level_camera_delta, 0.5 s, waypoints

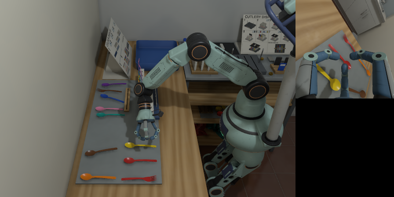R 18 1009 874, 10 59 -80, -90 -29 -32, 28, tips 0 -22 132, 19 11 133, -19 11 133. Base. Camera 1973, 1 65 76, 100 -2 0

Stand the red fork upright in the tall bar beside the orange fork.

R482528415547430535501i500500500m500500500 B500500500
